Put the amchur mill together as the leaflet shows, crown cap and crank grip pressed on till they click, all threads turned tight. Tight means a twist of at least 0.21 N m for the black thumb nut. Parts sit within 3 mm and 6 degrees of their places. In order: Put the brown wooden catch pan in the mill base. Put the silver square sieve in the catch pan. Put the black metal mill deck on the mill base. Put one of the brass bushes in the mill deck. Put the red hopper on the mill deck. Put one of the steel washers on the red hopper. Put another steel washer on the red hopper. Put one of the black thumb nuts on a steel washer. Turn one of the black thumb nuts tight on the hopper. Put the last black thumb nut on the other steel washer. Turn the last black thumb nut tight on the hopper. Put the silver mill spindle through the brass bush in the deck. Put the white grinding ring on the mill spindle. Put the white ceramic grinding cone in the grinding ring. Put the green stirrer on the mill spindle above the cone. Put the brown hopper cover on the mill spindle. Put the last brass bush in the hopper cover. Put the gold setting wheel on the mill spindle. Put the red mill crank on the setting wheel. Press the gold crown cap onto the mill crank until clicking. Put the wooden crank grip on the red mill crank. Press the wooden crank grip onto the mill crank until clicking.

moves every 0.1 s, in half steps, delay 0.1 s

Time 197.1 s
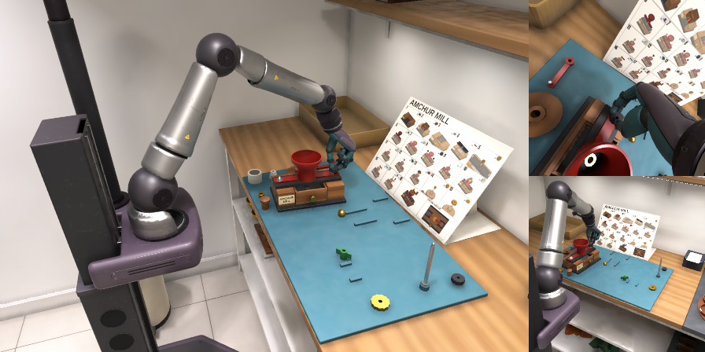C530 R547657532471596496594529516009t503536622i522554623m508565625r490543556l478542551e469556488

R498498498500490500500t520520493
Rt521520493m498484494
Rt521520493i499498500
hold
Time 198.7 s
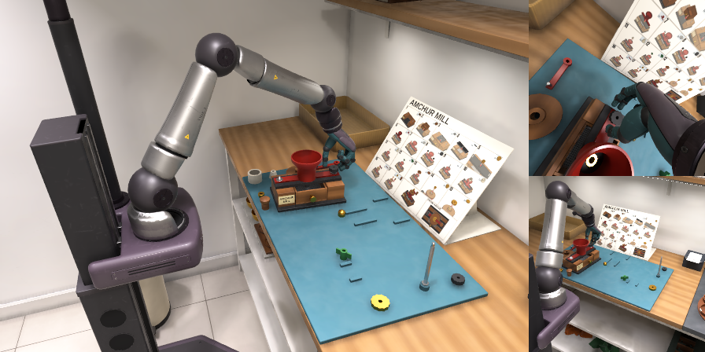C530 R547657532471596495594529517038t515519624i524572625m506573625r490541563l478540556e468556488

Rr500500502l501500502
Rr500500502
Rl500500502
Rr500499501
Rl500500501
hold
R498498496500494500500t500499500i500501500m500501500
R498494488500478500500
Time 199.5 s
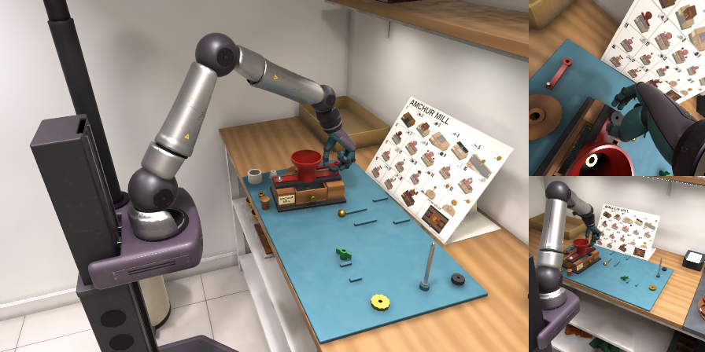C530 R547657532471596496594529517036t515521624i524572625m507572625r490540566l478540559e468556488

R498490484500458500500i500501500
R498486486500440500500
R498488492502424500500
R496490498502412500500
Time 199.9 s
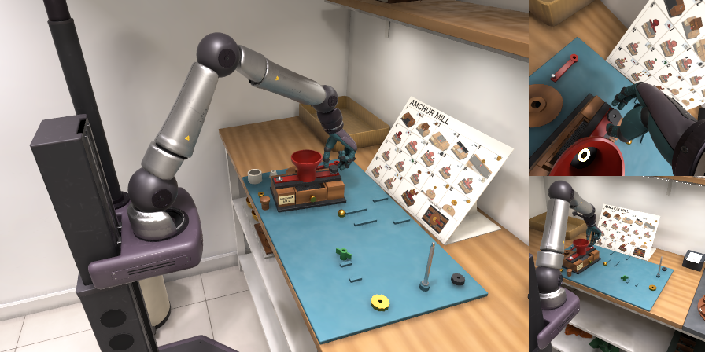C530 R546656530472596490590529533038t515520624i524573625m507573625r490540566l478540559e470555484

R496494500504404498500
R494496498510398492500
R494496496518392486500
R494496494524390486500
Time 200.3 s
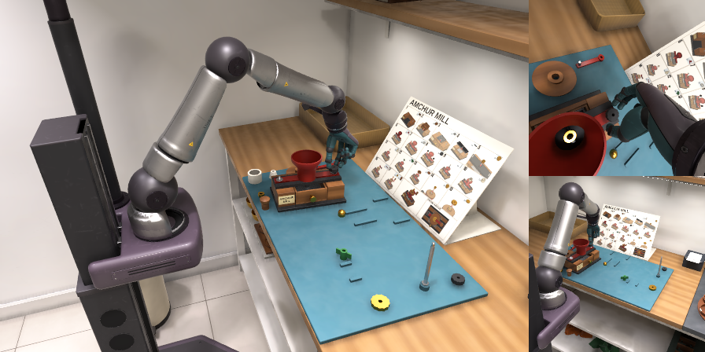C530 R546655530481596479563528572038t515520624i524573625m507573625r490540566l478540559e476556474

R494498494530390488500
R496498494532392492500
R498498492532396496500
R500502492528402500500
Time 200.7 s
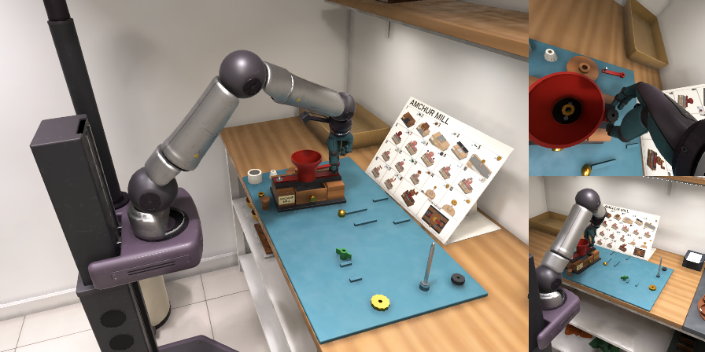C530 R546655529498599486512514598038t515520624i524573625m507573625r490540566l478540559e485561459

R500506494522410504500
R500510496514422504500
R498512496508436502500
R498514498504458502500
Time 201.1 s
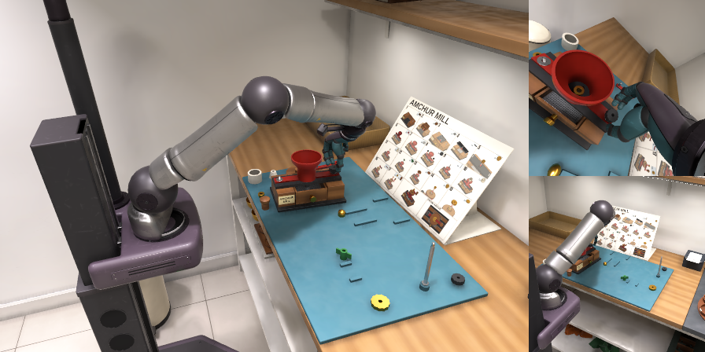C530 R546656529501600499463501593038t515520624i524573625m507573625r490540566l478540559e496573453

R496514498t500502500m500499500
R498512498t500507499i500498500m500497499r500500499
Rt500507500i500494500m500493500r500501500
Rt500511500i500489500m500489500
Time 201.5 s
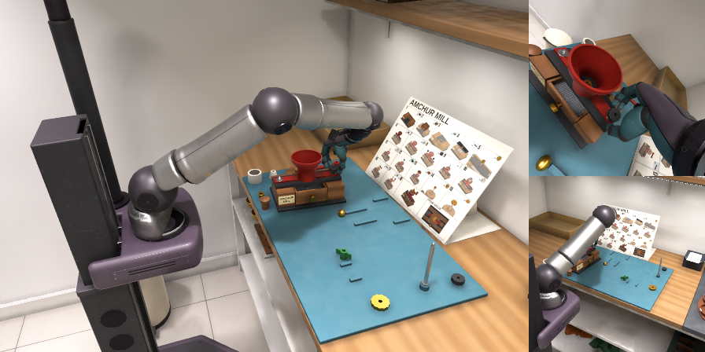C530 R546658529500600501447499585035t515523624i524573625m507572625r490540566l478540559e500579454

Rt500501500i500496500m500498500r500500501
Rt501509497i499497499m500497498r500500499l501500499
Rt502521493i498493497m499492496r500500497l501500497
Rt503528489i498489496m499488495
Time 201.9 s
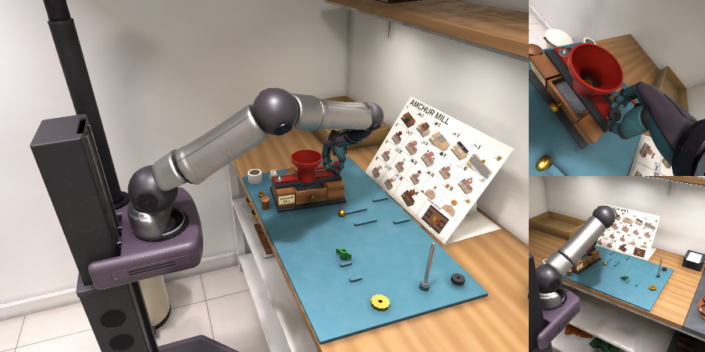C530 R546659529500600501446499584024t515528624i524566625m507567625r490540566l478540559e500579454

Rt503526490i499489496r500500497
Rt503527490i499487496m500486495r500500497l500500498
Ri498487496l500500498
Rr500500497l501501498
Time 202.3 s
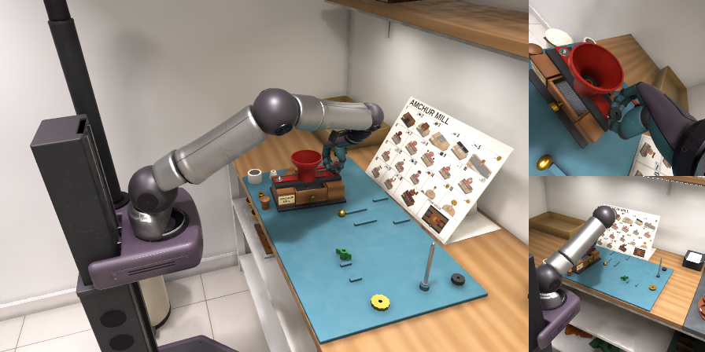C530 R546659529500600501447499584021t515530623i524565624m506566624r490540562l479540556e500579454

Rr500500497l501501498
hold
Rr500501497l500500498
R498498500500502498500
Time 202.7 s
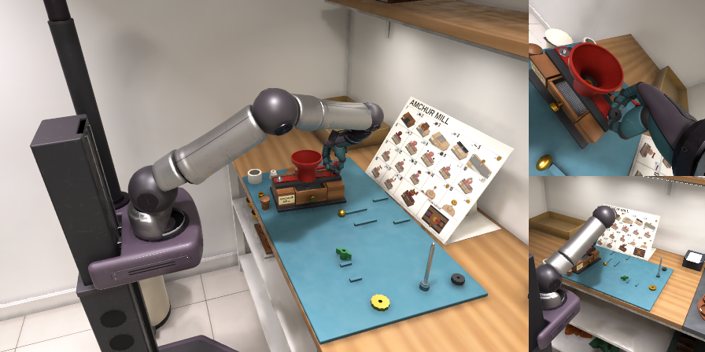C530 R546659529500600501446499584021t515530624i523565624m507566625r490540559l479541553e500579454

R498498500500510500500
R498498500500518500500t502528489r499501499l500501499
R498498498500526500500
R498498500500532500500
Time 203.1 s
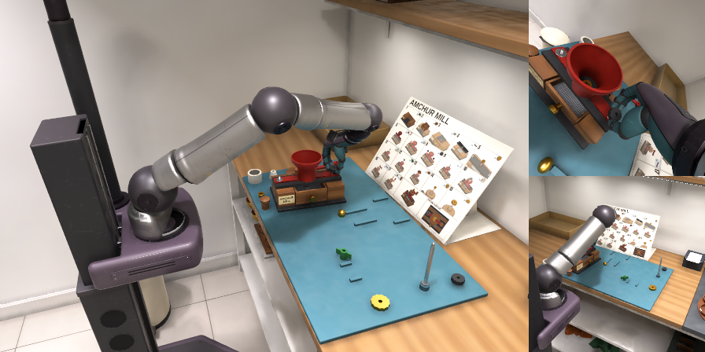C530 R546659529500600501450499586021t515530624i523565624m507566625r490541557l479541552e499578454

R500498500500536500500t504528489r500502499
R500498500500538500500
R500498500500538500500
R500498500500538498500
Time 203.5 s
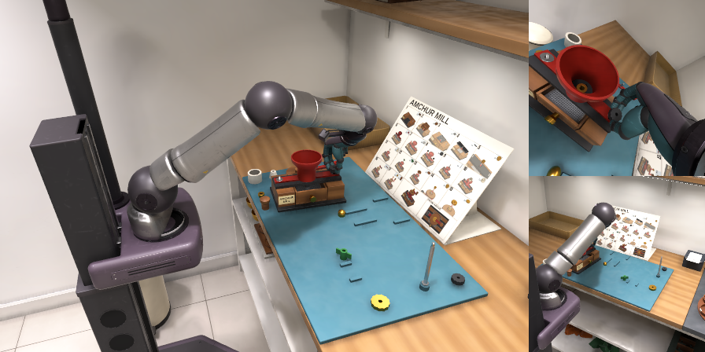C530 R546659529500600500468500595021t511530623i524564624m507566625r490543556l478542551e497574451

R502498500500538498500t509528489i498489497
R502498500500536498500
R502498500500530500500t512528490
R498498500500522500500
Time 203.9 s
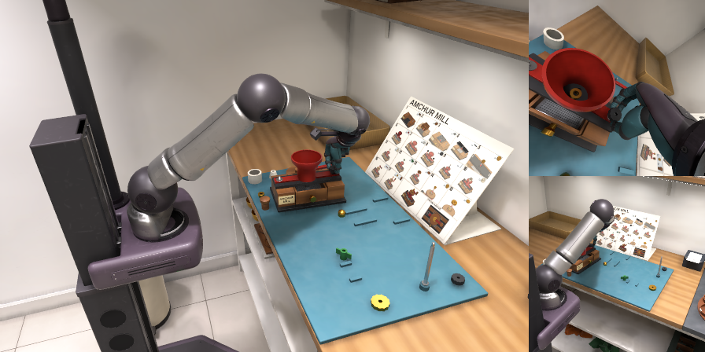C530 R546659529500600500486500599019t510531623i525565625m507565625r490543556l478542551e493570450

R496498498500516500500
R496498500500514500500t512527489i497487496
R496498500500514500500
R496498500500516500500
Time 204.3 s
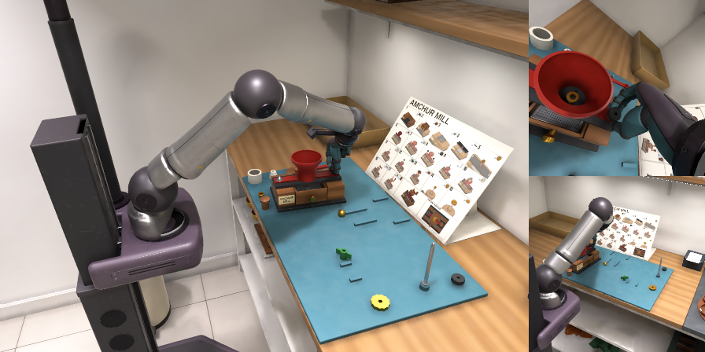C530 R546659529500600500495500600019t510531623i525565625m507565624r490543556l478542551e491567450

R496498500500522500500t514527489
R496498500500526500500
R496498500500526500500
R496498500500522500500t516528488
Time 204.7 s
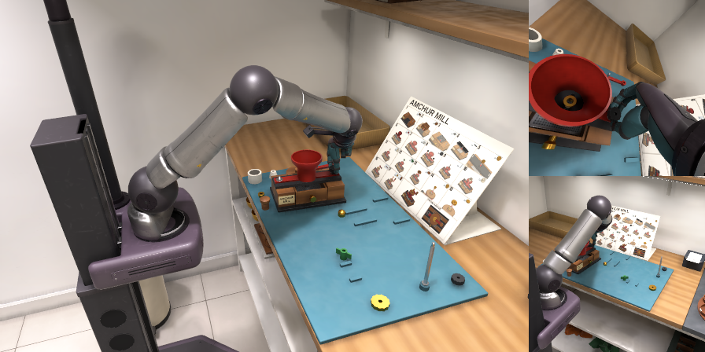C530 R547659529500600500506500600019t509531623i524565625m507565624r490543556l478542551e490565450

R496498498500518500500
R498498498500498500500
Rt518528488i497487495m498487494
hold
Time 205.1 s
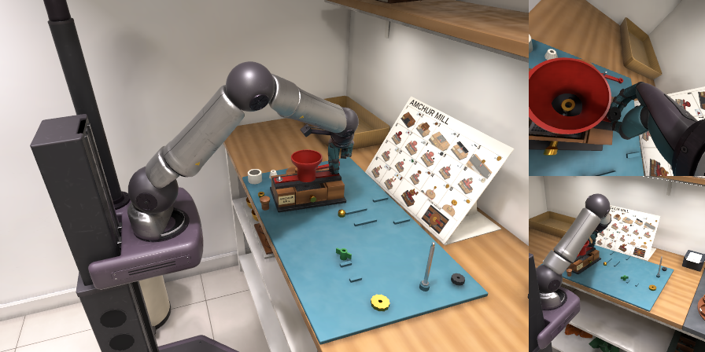C530 R547659529500600500512500599018t509532623i525565625m507565625r490543556l478542551e488563451

Rt519528488i497486495
hold
R496498500t514523491i497488496m500490496
Rt506509498i499495499m500497499
Rt499499500i500501500m500501500
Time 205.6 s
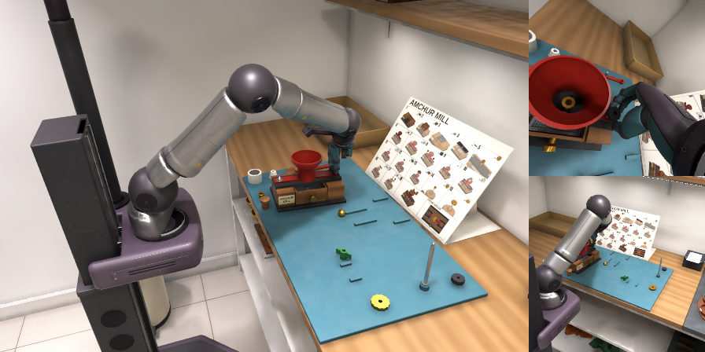C530 R547659529500600500509500600018t511532623i525565625m505564624r490543556l478542551e489564451

Rt500497500i500503500m500503500
Rt501496500i500505500m500505500
hold
Rt501498500i499500500m500501500
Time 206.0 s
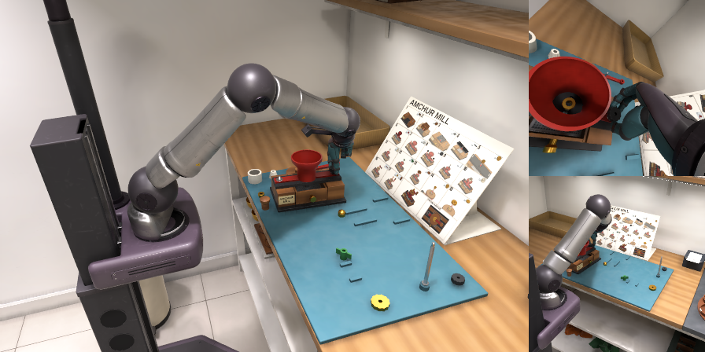C530 R546659529500600500510500600025t509528623i525569625m505567624r490543556l478542551e489564451

Ri500498500m500499500
R498496498t501493500i500503500m500503500r500499502l500499501
R500474496500502500500t503492501i500505501m501506501r500498504l500499503
R502450492500504500500t504493501i499505500r500497505l500499503
R518438462500510500500i499503500r500499506l501499505
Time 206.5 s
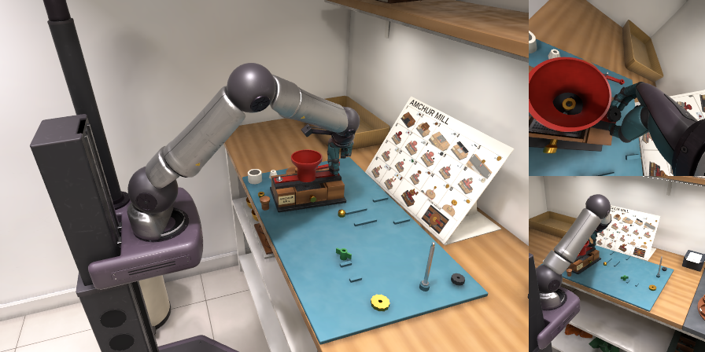C530 R546658529500600500510500600036t511521623i525572625m506572625r490542558l478541552e488564451

R538446424500516500500t502499500l500500503
R558470388500524500500m500501500r500501503l500500503
R572496366500530500500t501500500r500500502
R576514356500536500500r500500502l500500502
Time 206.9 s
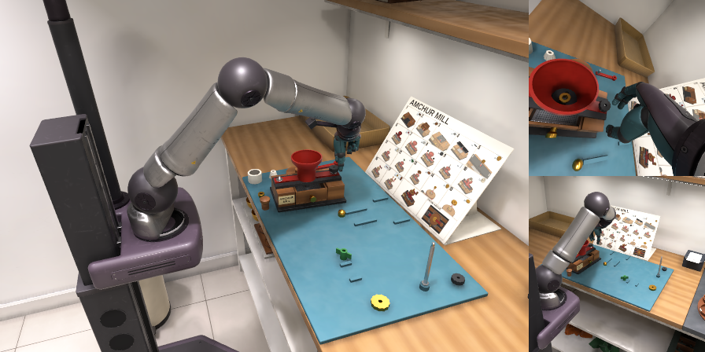C530 R551650520500600500517500599042t514518624i524575625m506575625r490541563l478540557e484560447

R578524352500538500500
R576526350500540500500r500499501
R578528350500542500500r500499501l501499501
R576528350500544500500
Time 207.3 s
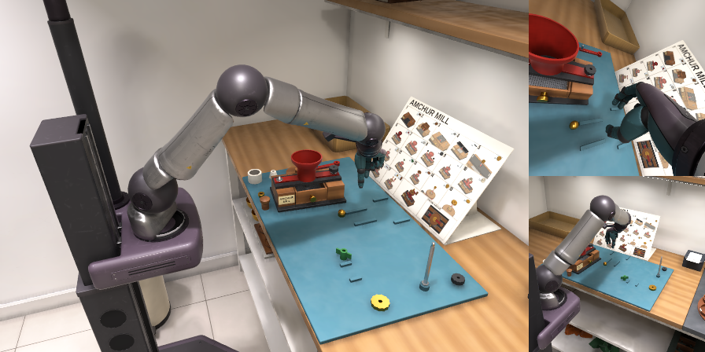C530 R564653498500600500536500593042t515518624i524575625m506575625r490541565l478540559e485562439

R576528352500544498500
R576528352498544498500
R578528352498544498500
R578528352498544500500
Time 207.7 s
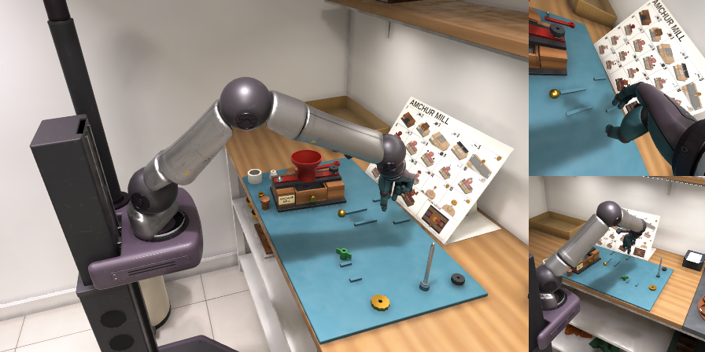C530 R576657475500600501557500582042t515518624i524575625m506575625r490540566l479539559e486566432

R578526352500542500500
R578526352500540500500
R576528352500538498500
R572528358498534498500
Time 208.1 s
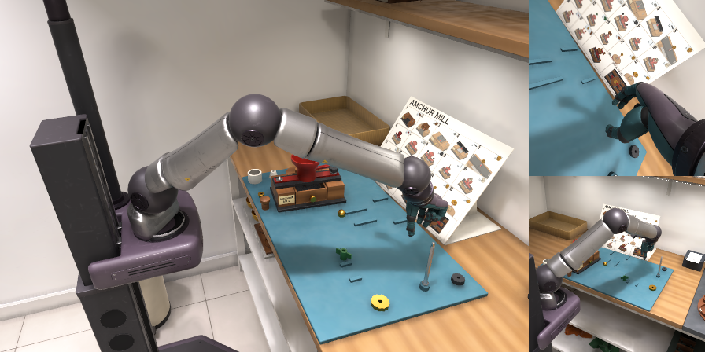C530 R589662452499600500575500567042t515518624i524575625m506575625r490540566l479539559e491574427

R566528370498530498500
R552530398498522500500
R538530428500516500500
R522524458500510500500
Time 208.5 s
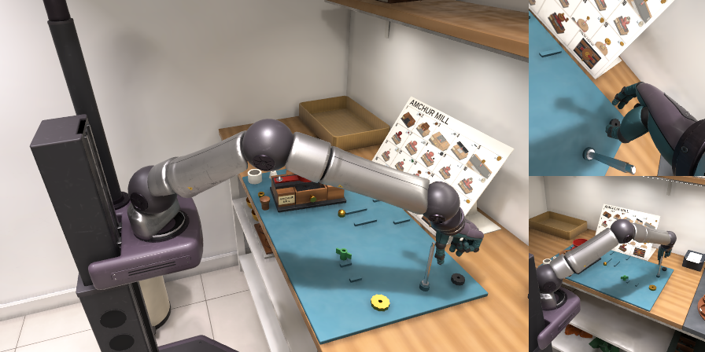C530 R601666431500600500585500553042t515518624i524575625m506575625r490540566l479539559e497585423

R510516478
hold
R500502496
hold
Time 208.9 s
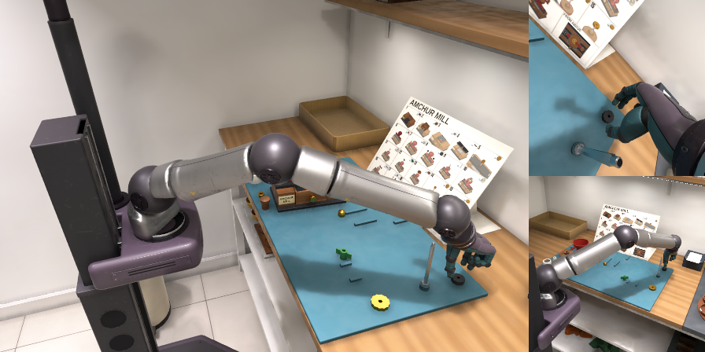C530 R604670425499600500587500549042t515518624i524575625m506575625r490540566l479539559e499590422

R498498500
hold
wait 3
R496498504
hold
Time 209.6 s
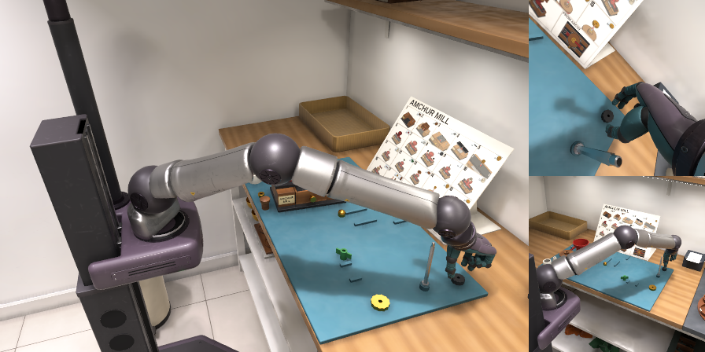C530 R604670425500600500587500549042t515518624i524575625m506575625r490540566l479539559e499590422

hold
R498496502
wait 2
R502516502
R504534502
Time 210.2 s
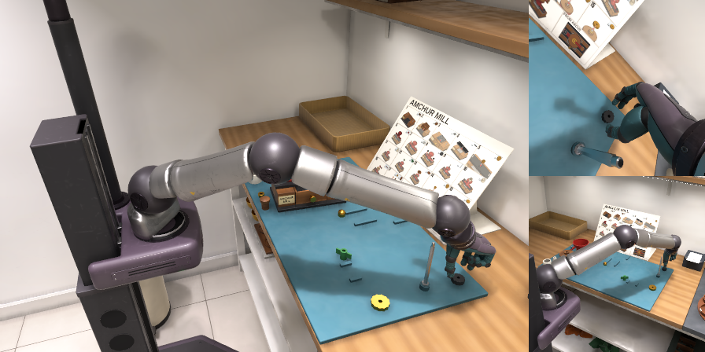C530 R604670425500600500587500549042t515518624i524575625m506575625r490540566l479539559e499590422

R504546502
R502544502
R500530502
hold
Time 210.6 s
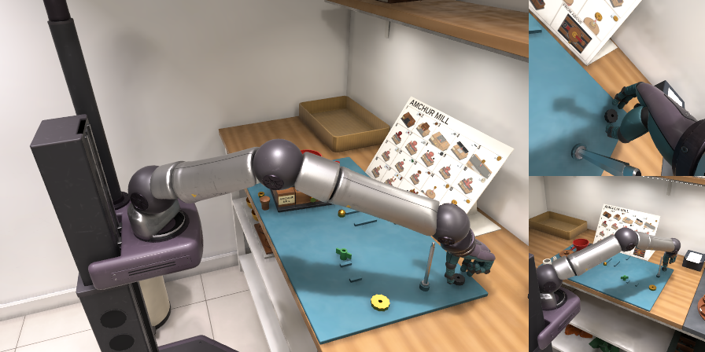C530 R605676426500600500587500549042t515518624i524575625m506575625r490540566l479539559e500594422

R498506502500500498500
Rt500505500i500495500m500495500
hold
Ri500495500m500495500
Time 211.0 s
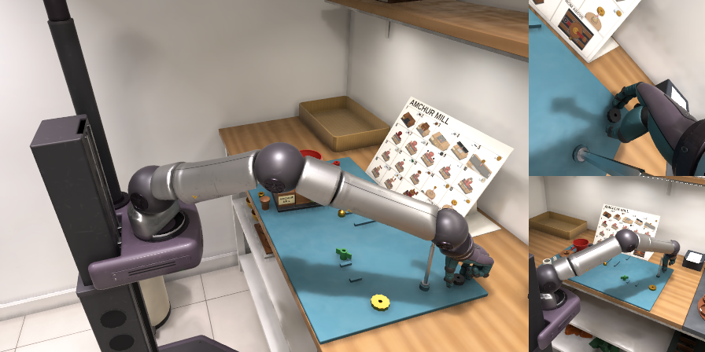C530 R605678426500600500587500549040t515519624i524574625m506574625r490540566l479539559e501595422

Rt500504500i500495500m500495500
Ri500496500m500495500
Rt500503500i500495500m500495500
Rt500504500i500495500m500495500
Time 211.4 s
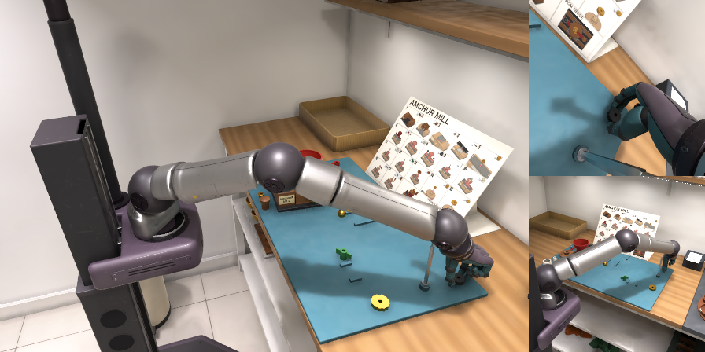C530 R605678426500600500587500549028t515525624i524567625m506567625r490540566l479539559e501595422

Rt500501500i500495500m500495500
Rt500503499i500499499m500499499
Rt501509498i499498499m500497498r500501498l500500498
Rt501515496i499496498m500496497r500500497
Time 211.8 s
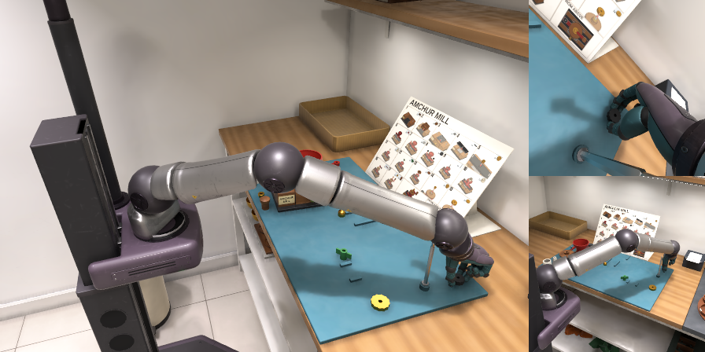C530 R605678426500600500587500549024t515524624i524564625m506564626r490540566l479539559e501595422

Ri499494499m500494498r500500497l501500497
Rt501513497i499493498r500500497
Rm499493498r500500497l501501498
Rr500500497l500500498
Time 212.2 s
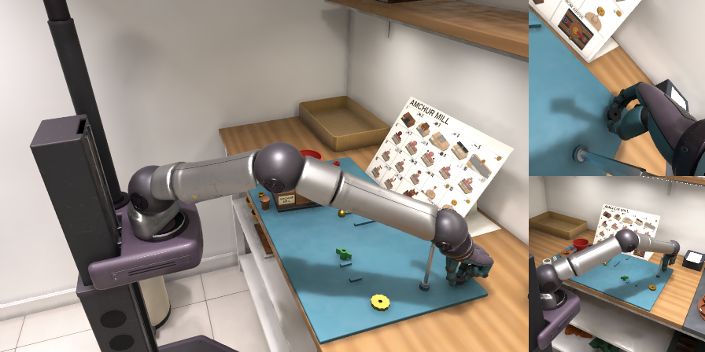C530 R605678426500600500587500549022t515527624i524565625m507564625r490540563l479539556e501595422

Rr500500497l500500498
hold
Rm500495498r500501497l500501498
hold
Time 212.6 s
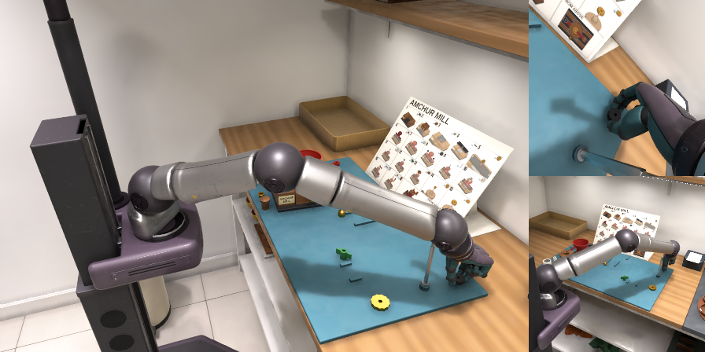C530 R605678426500600500587500549022t515527624i524564625m506563625r490540559l479540554e501595422

R498494500
R498476500r499501499l500501498
R496452502500502500500
R484424514500510500500
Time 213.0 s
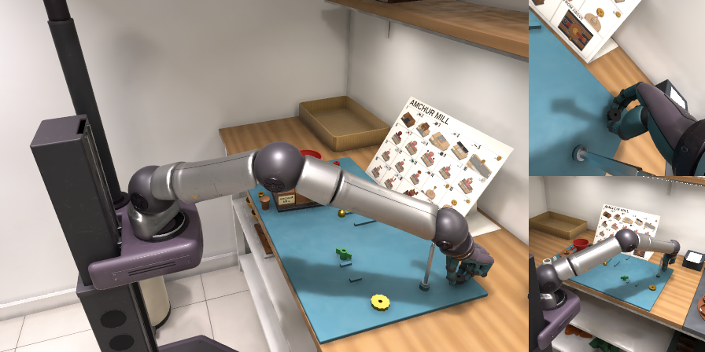C530 R605677426500600500587500549022t515527624i524564625m506564625r490541557l478541552e501594422

R466406532500520500500r500501499
R438406560500530500500
R412422584500538500500
R392442604500546500500
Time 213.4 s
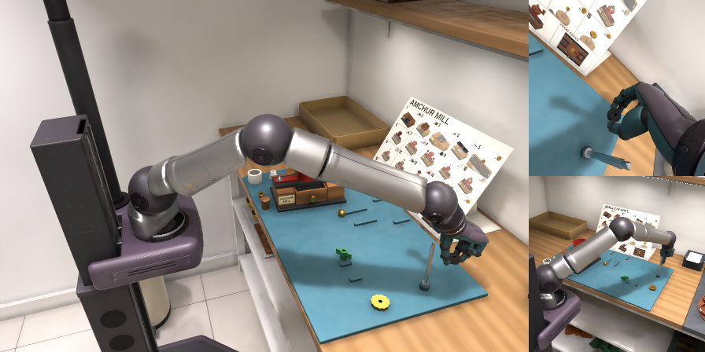C530 R599663431500600500592499540022t515527624i524564625m506564625r490542556l478541551e495581425

R382456610498550500500
R378464614498554502500
R376466612500556502500
R380468608500556500500e406426666
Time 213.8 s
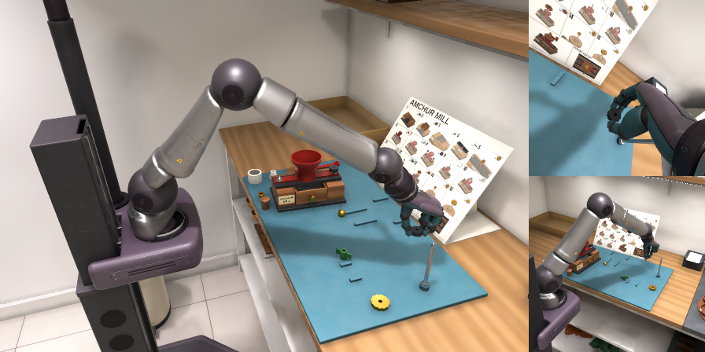C530 R584657446500600500598500517022t515527624i524564625m506564625r490542556l478541551e482559442

R386468604500554500500e404444656
R392470600500554500500e402460644
R398470598500554500500e402472628
R396470598500554500500t500513496r500501499e400480608
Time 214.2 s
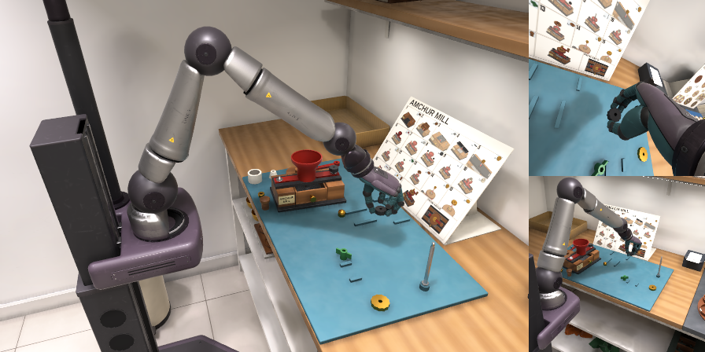C530 R564652465500600500599500484022t515527624i524564625m506564625r490542556l478541551e467548467

R392468602498558500500e400482584
R386468606498560500500e400486566
R384466610498562500500
R382466610498562500500
